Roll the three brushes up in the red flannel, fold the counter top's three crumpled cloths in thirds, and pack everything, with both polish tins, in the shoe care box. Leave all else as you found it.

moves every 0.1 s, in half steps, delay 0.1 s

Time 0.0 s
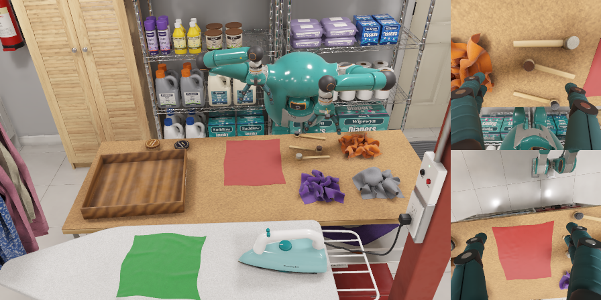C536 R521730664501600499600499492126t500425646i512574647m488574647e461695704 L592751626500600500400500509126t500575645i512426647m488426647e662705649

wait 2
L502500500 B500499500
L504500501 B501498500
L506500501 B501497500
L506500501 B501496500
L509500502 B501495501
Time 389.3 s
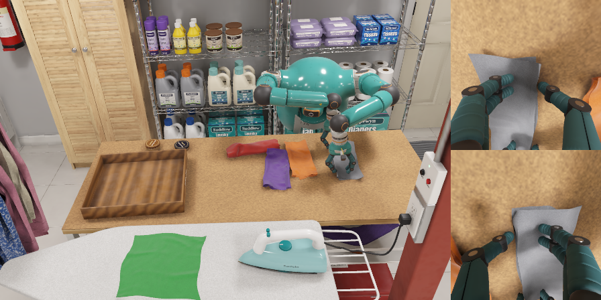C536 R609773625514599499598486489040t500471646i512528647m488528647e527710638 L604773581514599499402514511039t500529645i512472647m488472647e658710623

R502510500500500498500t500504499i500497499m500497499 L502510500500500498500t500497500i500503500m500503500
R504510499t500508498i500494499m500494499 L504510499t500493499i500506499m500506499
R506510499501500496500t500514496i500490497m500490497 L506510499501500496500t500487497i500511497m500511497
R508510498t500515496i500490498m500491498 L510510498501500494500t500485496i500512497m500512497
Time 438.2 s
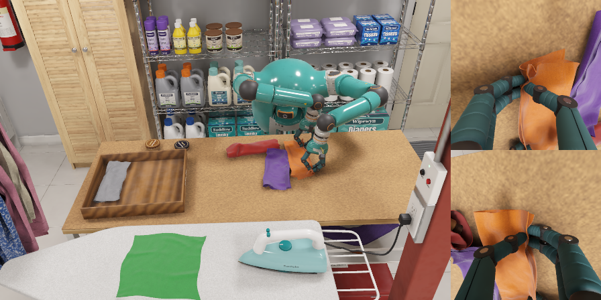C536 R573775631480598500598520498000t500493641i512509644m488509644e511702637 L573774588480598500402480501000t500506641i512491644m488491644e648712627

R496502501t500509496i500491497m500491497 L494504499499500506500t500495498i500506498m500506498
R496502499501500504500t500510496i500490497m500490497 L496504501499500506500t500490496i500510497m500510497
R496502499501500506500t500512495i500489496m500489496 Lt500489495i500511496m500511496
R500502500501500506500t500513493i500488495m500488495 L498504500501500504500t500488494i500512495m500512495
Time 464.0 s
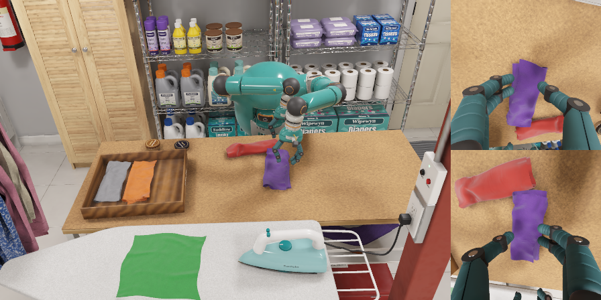C536 R544742605486599500599514501038t500472646i512527647m488527647e484694636 L542742563486599495401486499038t500528646i512473647m488473646e600702619

hold
R509516504500504500500t500498500i500502500m500502500 L503518504502504500500t500504500i500496500m500496500
R518534508500510498500 L506534509504510497500
R520542508500510498500 L510540510504512497500
R520540508500510498500 L510540508502510498500
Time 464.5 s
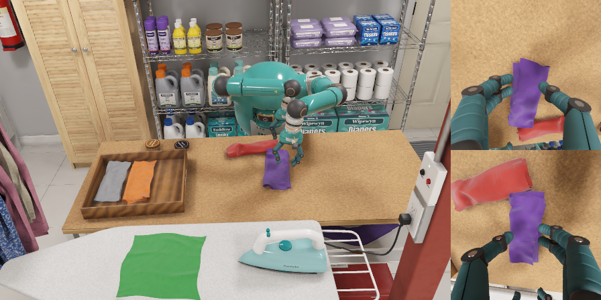C536 R546747607487599500599513496041t500470646i512528647m488529647e485696635 L543747565487599497401487504044t500531646i512470647m488470647e603705618

R520540510500512498500 L508540509504510497500
R520540510501512496500 L508540511504512497500
R518540508501510496500 L508540511504512497500
R518536508500510498500e509510496 L508536509504510497500
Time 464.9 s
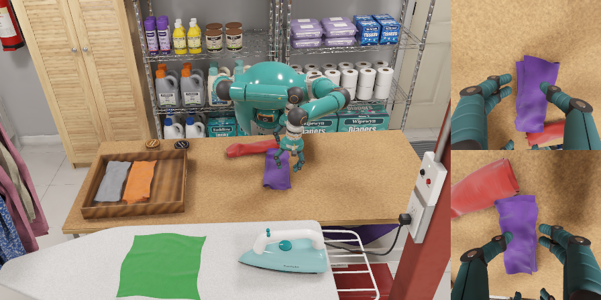C536 R551756609489599502599511488042t500470646i512529647m488529647e486701633 L545756567489599500401489512045t500532646i512469647m488469647e606709617

R511522506 L505522505
L502506502500502500500
R500502500
R500500500 L498500500
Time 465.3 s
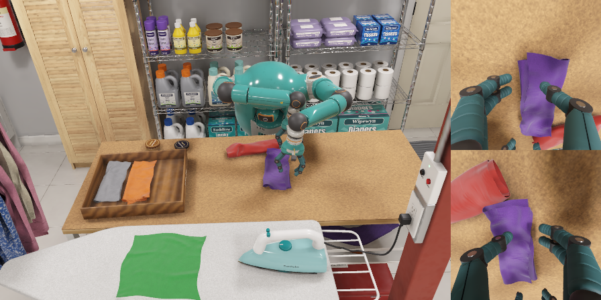C536 R553760610489599502598511485042t500470646i512529647m488529647e487701633 L546759568490599502402490515045t500532646i512469647m488469647e607710617

hold
hold
R495516503500500498500t500498500i500503500m500503500 L495516505t500501500i500499500
R491532506 L492532510500500498500
R489538506m500502500 L492538510
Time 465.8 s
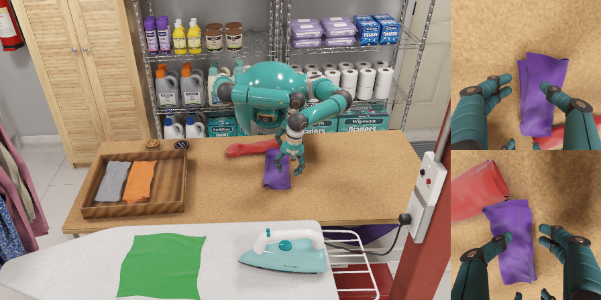C536 R552762610490600502598510485044t500469646i512530647m488530647e486703632 L545762568490599502402490515046t500532646i512469647m488469647e607711617

R493534506500500498500i500501500 L491534508
R495530505 L493530506500500498500
R497528505 L496528503
R498526502 L498526502
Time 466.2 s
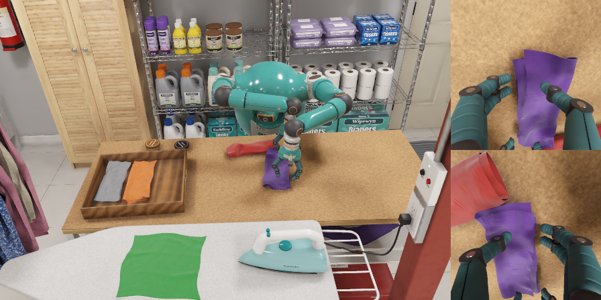C536 R551769611491600501598509485046t500468646i512531647m488531647e483706631 L543769570491600501402491515047t500533646i512469647m488469647e607714616

R498524500e498506498 L500522500
R500520500e500502500 L500520500
R500516500t500501500i500499500m500499500 L500518500t500499500i500501500
R498510500500500502500t500505499i500497499m500497499 L498510500500500502500t500496499i500503499m500503499
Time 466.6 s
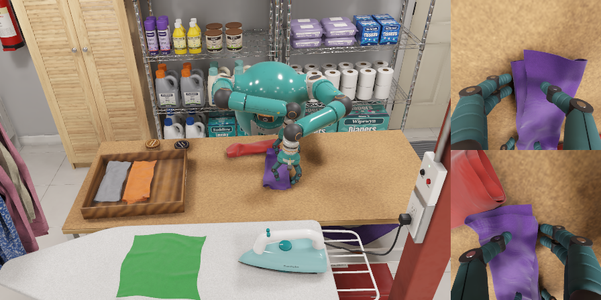C536 R550774611491600501598509485046t500468646i512531647m488531647e483707630 L543773570492600501402491515046t500533646i512469646m488469646e607716616

R496508501501500504500t500509498i500494499m500494499 L496510501501500504500t500491498i500507499m500506499
R494508501501500506500t500514496i500489498m500489498 L494510501503500505500t500484496i500512498m500512498
R490506502504500507500t500514496i500488498m500488498 L490508502504500507500t500484496i500514498m500513498
R488506500504500507500t500517495i500484497m500485497 L488508502502500508500t500483494i500518496m500516496
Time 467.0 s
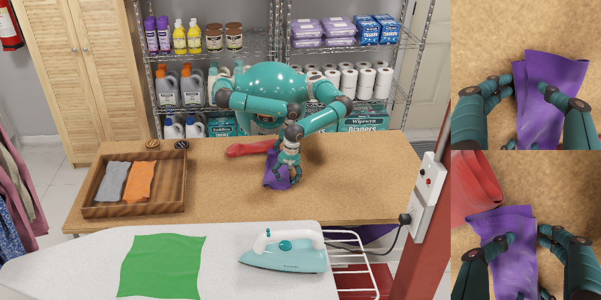C536 R550774612489599502598511485026t500481643i512524645m488522645e484707630 L543774570489599502402489515026t500519642i512474645m488478645e608717616

R492504500502500508500t500515495i500485497m500487497 L490506502502502508500t500489497i500515498m500511498
R494502501t500511497i500488498m500489498 Lt500494499
R496500501501500506500t500506499m500492499 L496500499501500506500t500500502i500504501m500503501
R494500501501500506500t500501501i500496500m500496500 L494500501501500506500t500503503i500500502m500500502
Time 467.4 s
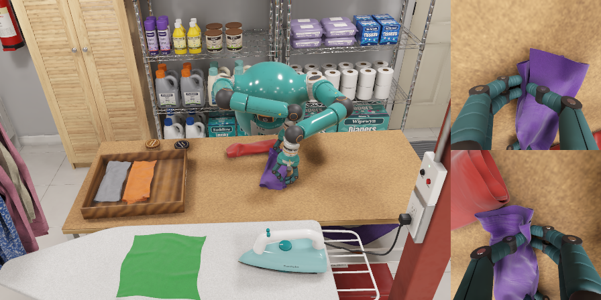C536 R548775612485599503598515485001t500493639i512511643m488512643e485707630 L541775570485599502402485516004t500509640i512488643m488488643e609718616

R496500501501500506500t500500501i500497500m500497500 L496500501501500506500t500501502i500501501m500501501
R496500501501500506500t500500501 L494502501501500506500t500497500i500504500m500504500
R494502501t500502501i500496500m500496500 L494504501501500506500t500493498i500506499m500506499
R494504499501500504500t500506499i500494499m500494499 L494504501501500506500t500490496i500509497m500509497
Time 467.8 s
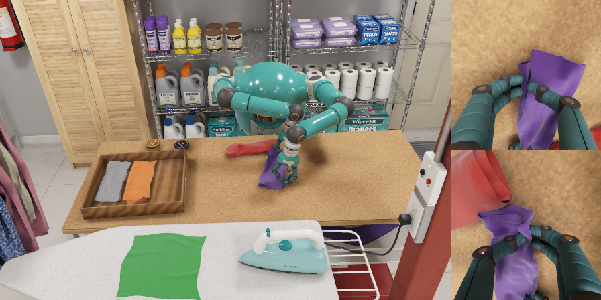C536 R548775612481598503597520485001t500492641i512511644m488510644e487707630 L540774570481598503403481515002t500509642i512490644m488489644e610718616

R494504499501500506500t500509496i500492497m500492497 L494504501501500506500t500489495i500510497m500510497
R496504501501500506500t500512495i500488496m500488496 L496504501501500504500t500490496i500509497m500509497
R498504500501500506500t500513494i500488495m500487495 L498504498501500504500t500489495i500510497m500509497
R498504498501500506500i500487495 L498504498501500506500t500488494i500511496m500510496
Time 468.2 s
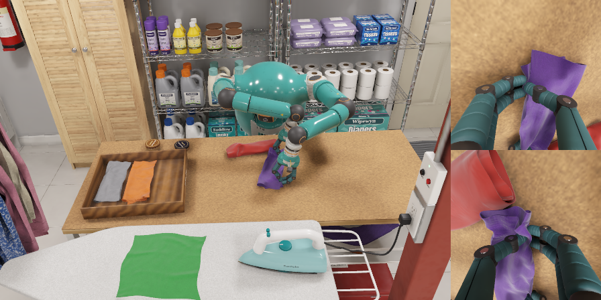C536 R547775612477597504596523485000t500493642i512510645m488510644e488707630 L540775571477597504404477515000t500505641i512493644m488493644e611719616

R498504498501500506500t500514493m500487495 L498504500501500506500t500487493m500511495
Ri500486494 Li500512495
Rm500486494 Lm500511495
hold
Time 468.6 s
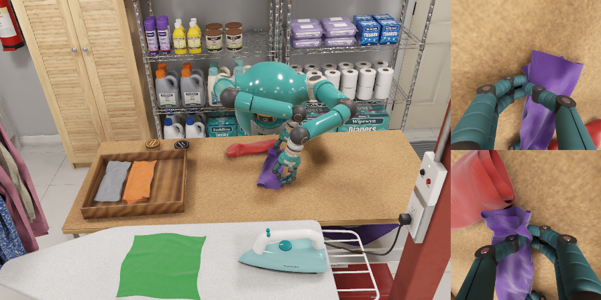C536 R547775612475597504596526485000t500494642i512510645m488509645e490708631 L539775571475597504405474515000t500505641i512493644m488494644e612720616

hold
Rt500515492
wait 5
R496498499 L498496498
R496490499 L498490498
R496484501 L496482499t500487493
R498480500 L496480501m500511495
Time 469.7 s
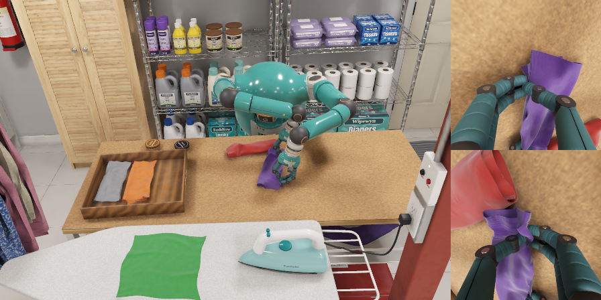C536 R546773612474597505595526485000t500494642i512509645m488509644e489707631 L539773571475597504405474515000t500505641i512493644m488494644e612719616

R498478500 L496480501
R496478501 L496480501
R494480501 L494478501498500500500e496484503
R492480502 L492478502496498501500e499478504
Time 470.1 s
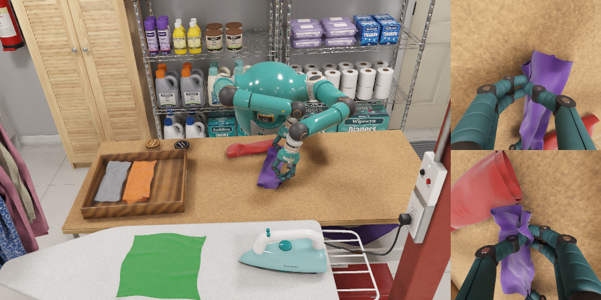C536 R545768612475597504595526485000t500494642i512509645m488508644e488704631 L538768571474597504405474515000t500505641i512493644m488494644e611716616

R488478502 L490478502496498501500e496484503
R488478502e489482506 L488478502496500501500
R492488502 L492488502i500512495
R498494500 L496492501498500500500
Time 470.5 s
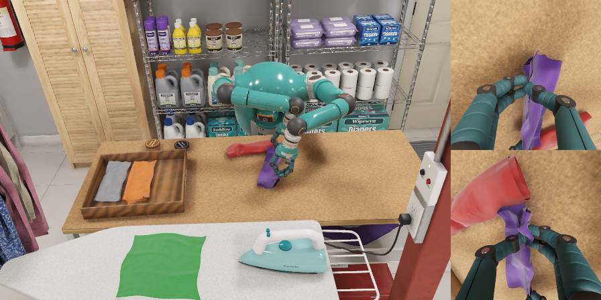C536 R543764613475597504596526485000t500494642i512509645m488508644e486701633 L536764571474597501405474515000t500505641i512493644m488494644e610713617

hold
Lt500486493m500512495
hold
Li500512494
L502502500i500513494
R506508499500500502500 L512510498503500504500t500485492m500513494
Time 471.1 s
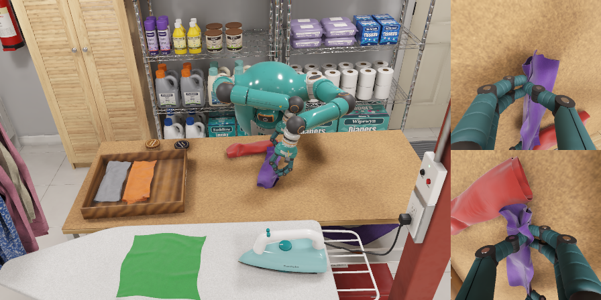C536 R543764613475597505595526485000t500494642i512509645m488508644e486701632 L536764571474597501405474515000t500504642i512493645m488494644e610713617

R512518498499500504500 L522518495505500505500
R516522499499500504500 L525522495505500505500i500514494
R516520499501500504500 L523522495506502507500
R514520497501500504500 L522520495504502507500
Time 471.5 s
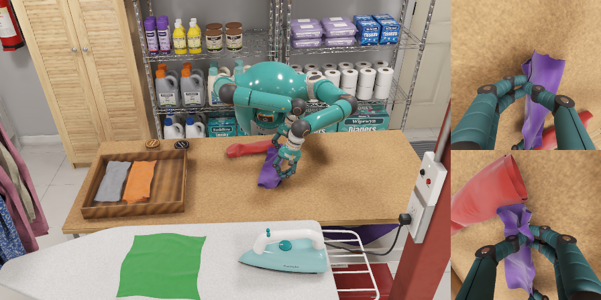C536 R546768612472596505595529485000t500494642i512509645m488508644e491704632 L541768571470595505406470515000t500504642i512493645m488494645e615717617

R514518497501500504500 L522520495502500508500
R514518499501500506500 L520520498502500510500
R514516499 L518516498502500508500
R510510498500500502500 L514508499501500504500t500491495i500509496m500508496
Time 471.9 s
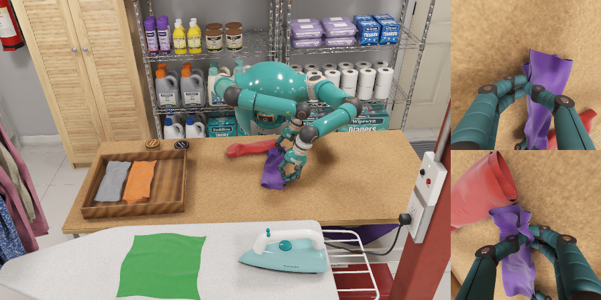C536 R549772612468595505594532485000t500494642i512509645m488508644e496707632 L545772570464593506408464514000t500504642i512493645m488494645e620721618

R502504500 L506500499t500502501i500500499m500499500
L502498500t500513503i500490501m500490502
L502498500t500511503i500492501m500491502
L504496499t500516503i500487502m500486502
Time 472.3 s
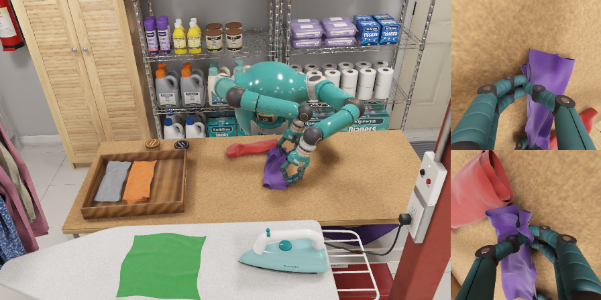C536 R549773612468595505593532485000t500494642i512509645m488508644e497707632 L546772570463593506408463514008t500513644i512488646m488488646e621721618

L504496499t500506501i500495501m500494501
L502496500t500508500i500492500m500492500
L502496500t500503500i500496500m500497500
Lt500507500i500493500m500494500
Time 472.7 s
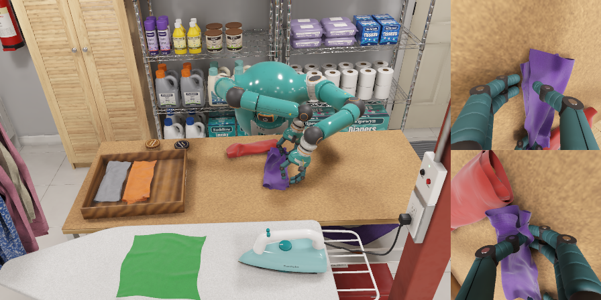C536 R549773612468595505593532485000t500494642i512509645m488508644e497707632 L546771570464593506408463514023t500521645i512481646m488480647e622720618

L504498499t500504500i500496500m500496500
L504496499t500506500i500494500m500493500
L504494499t500503500m500496500
L500486500498500492500t500509500i500490500m500491500
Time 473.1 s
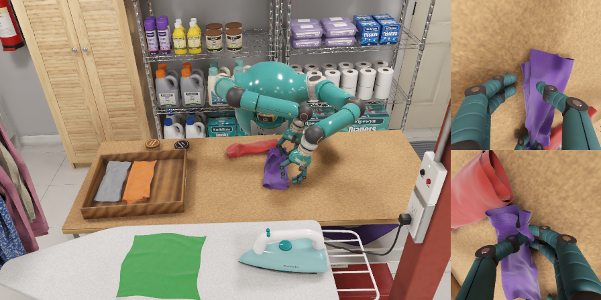C536 R549772612468595505593532485000t500494642i512509645m488508644e497707632 L547770569464593506408463514035t500527645i512475646m488474647e622720618

L498480500497500484500i500492500
R500500500 L496478501496500480500
L496482501497500478500
L494486501497500478500
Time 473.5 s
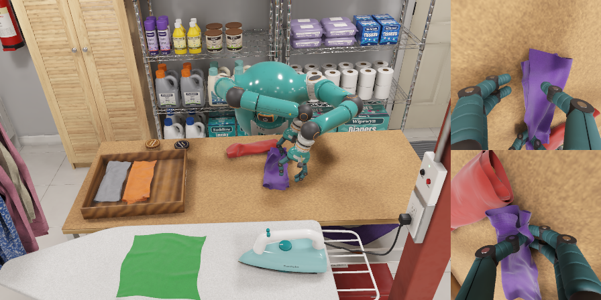C536 R549772612468595505593532485000t500494642i512509645m488508644e497707632 L547766569474597504405474515050t500534645i512467646m488467647e616715617

L490488500496500480500
L484492501496500480500m500499500
L484496503498500480500
L488496502498500488500
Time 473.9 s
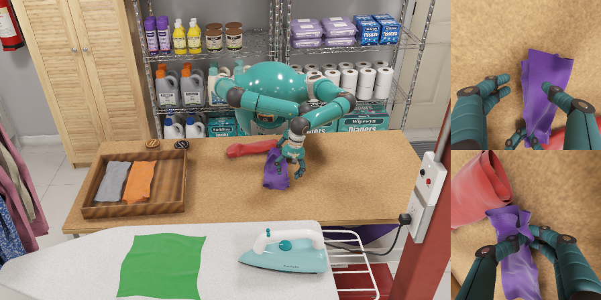C536 R549773612468595505593532485000t500494642i512509645m488508644e497707632 L545764570489599502402489515051t500535645i512466646m488466647e607712617

hold
L500500500500500500500
hold
hold
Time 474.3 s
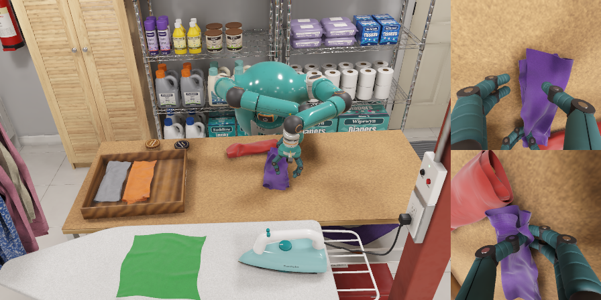C536 R549773612468595505593532485000t500494642i512509645m488508644e497707632 L544764570493600501401493515051t500535645i512466646m488466647e606711617

L496514503m500501500
L491526504500500498500t500496500i500503500m500503500
L491530504t500498500i500502500m500502500
L495528503500500498500t500496500i500503500m500503500
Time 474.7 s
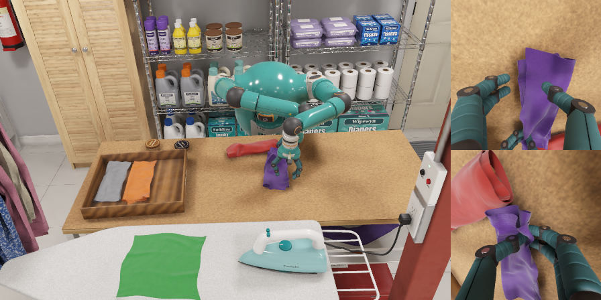C536 R549773612468595505593532485000t500494642i512509645m488508644e497707632 L543768571494600501401494515048t500533646i512468646m488468647e605713616

L498526502t500501500i500501500m500500499
L498522500t500501500
L498520500i500499500m500499500
L500518500t500499500i500500501
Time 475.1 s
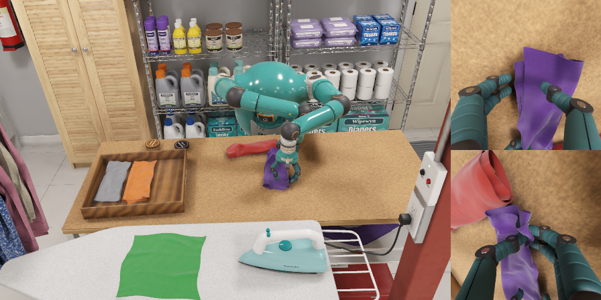C536 R549773612468595505593532485000t500494642i512509645m488508644e497707632 L542774571494600501401494515048t500533646i512468646m488468646e605715616

L500512500t500495499i500503500m500503500
L498510500500500502500t500490498i500507499m500507499
L496510501503500504500t500484496i500512498m500512498
L492510502503500505500t500484495i500514497m500515497
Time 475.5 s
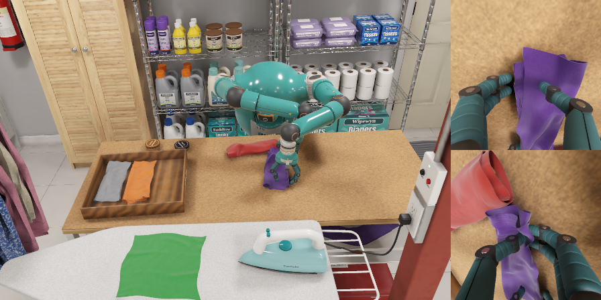C536 R549772612468595505593532485000t500494642i512509645m488508644e497707632 L542774571494600500401494515040t500527644i512469646m488469646e605716616

L490508502t500483494i500519496m500516496
L490506502501502504500t500485495i500519496m500515497
L492504502501500506500t500489497i500514497
Lt500496501i500507500m500506500
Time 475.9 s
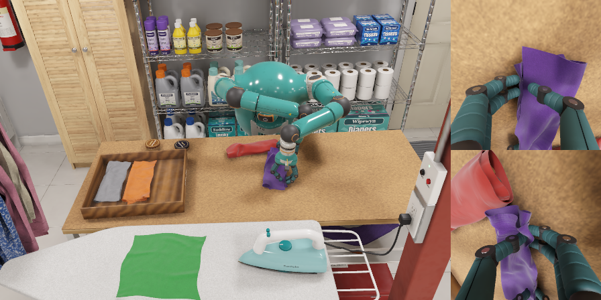C536 R549773612468595505593532485000t500494642i512509645m488508644e497707632 L540775571491600502402491515000t500506638i512489642m488489642e606717615

L498500498501500504500t500503504i500500502m500500502
L494500499t500506505i500498503m500498503
L494502501500500502500t500504503i500499502m500499502
L494504501501500504500t500500501i500501501m500501501
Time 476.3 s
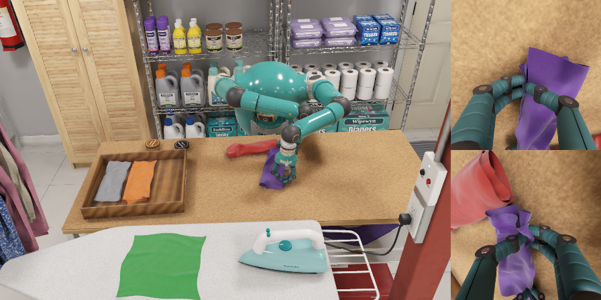C536 R549772612468595505593532485000t500494642i512509645m488508644e497707632 L540774571489599502402489515003t500509642i512489644m488489644e606717615

L494506501t500495499i500505499m500505499
L494508501501500504500t500493498i500507498m500507498
L494508501t500488495i500511496m500511496
L496508501501500504500t500488494i500512496m500512496
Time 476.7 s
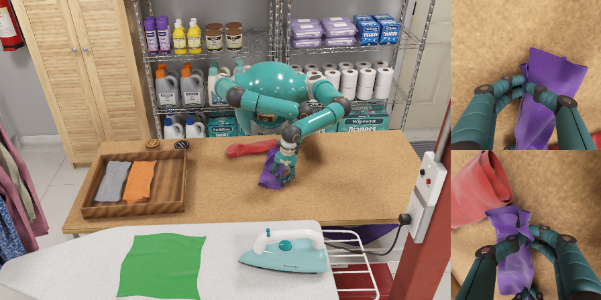C536 R549772612468595505593532485000t500494642i512509645m488508644e497707632 L539775571487599502402487515000t500506642i512491644m488491644e606717615

Lt500487493i500513495m500512495
L498506500500500502500m500513495
Lt500487493i500512495
hold
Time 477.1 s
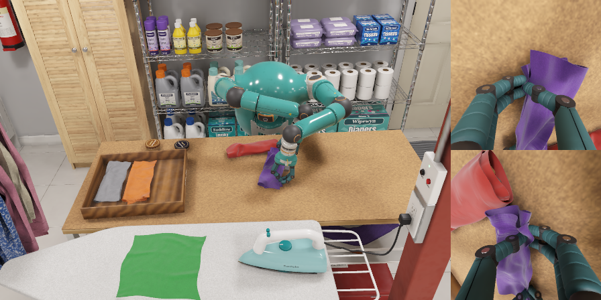C536 R549772612468595505593532485000t500494642i512509645m488508644e497707632 L539775571485599502402485515000t500504641i512493644m488493644e607718615

hold
Li500513495
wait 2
L510496498
L520488498m500513495
L524488497
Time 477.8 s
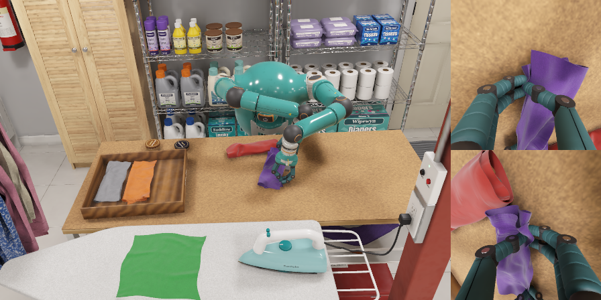C536 R549773612468595505593532485000t500494642i512509645m488508644e497707632 L542773571485599502402485515000t500504642i512494644m488493644e609717616

L520494498t500486492
L516498497i500513494
L514500497
L508498498t500491496i500508497m500508497
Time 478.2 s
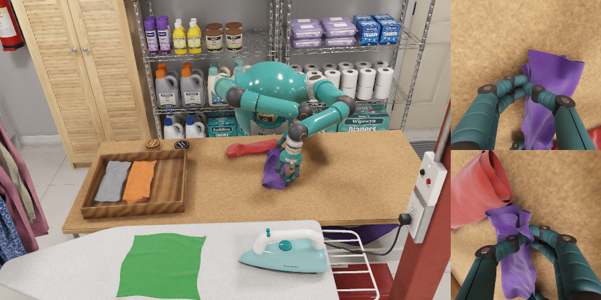C536 R549772612468595505593532485000t500494642i512509645m488508644e497707632 L545773570485599502402485515000t500504642i512494645m488494645e612717616

L504496499t500503501i500498500m500498500
L500494500t500512504i500490502m500490502
L502496500i500491502m500491502
L502496500t500516503i500487502m500487502
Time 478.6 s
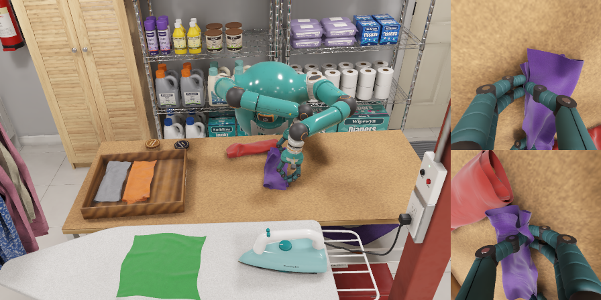C536 R549772612468595505593532485000t500494642i512509645m488508644e497707632 L545772570485599502402485515011t500514645i512486646m488486646e612716616

L500496500t500506501i500495501m500495501
L500494500t500508500i500492500m500492500
L500496500t500502500i500497500m500497500
L502496500t500506500i500493500m500493500
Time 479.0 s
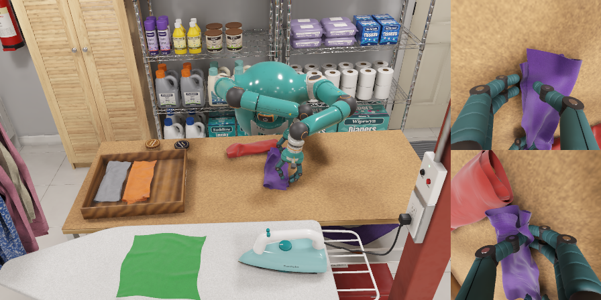C536 R549772612468595505593532485000t500494642i512509645m488508644e497707632 L545771570485599502402485515026t500522646i512479647m488479647e612716616

L500496500t500503500i500497500m500497500
L500494500t500507500i500493500m500493500
Lt500503500i500497500m500497500
L496494499499500496500t500509500i500491500m500491500
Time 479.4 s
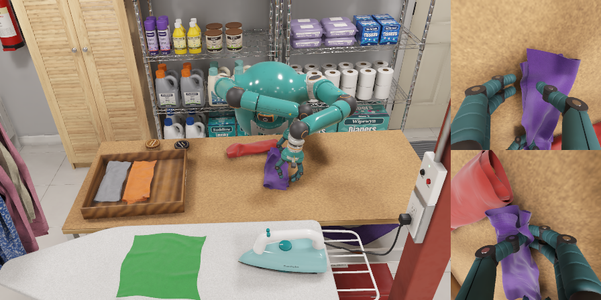C536 R549773612468595505593532485000t500494642i512509645m488508644e497707632 L545770570485599502402485515037t500528646i512474647m488473647e612716616

L492492500498500490500
L490492502497500486500
L490494502499500486500
L490494500499500486500e465484501
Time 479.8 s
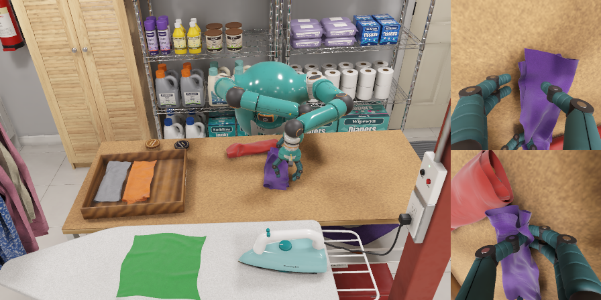C536 R549772612468595505593532485000t500494642i512509645m488508644e497707632 L544768570494600501401494515050t500534646i512467647m488467647e606714616

L490496502497500486500
L494496501
hold
hold
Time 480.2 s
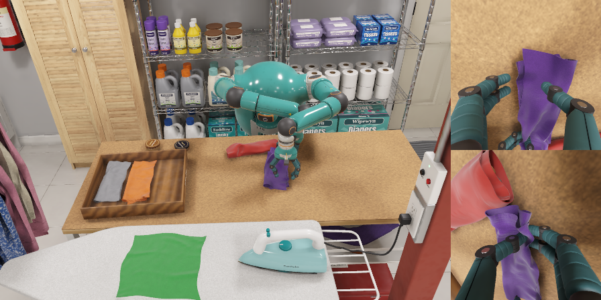C536 R549773612468595505593532485000t500494642i512509645m488508644e497707632 L543767571500600500401500515050t500534646i512467647m488467647e602711616

hold
hold
L498510502500502498500
L499520504
L496524503
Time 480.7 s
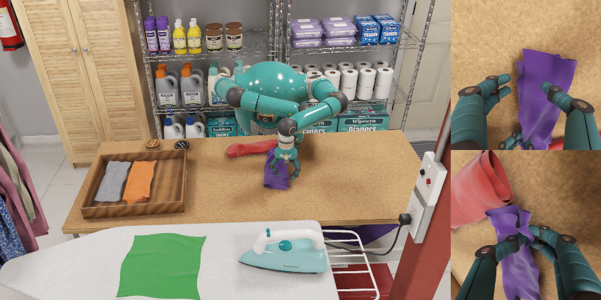C536 R549773612468595505593532485000t500494642i512509645m488508644e497707632 L543769571501600500401501516050t500534646i512467647m488467647e602712616

L498520500
L498516500
L500516500
L500514500
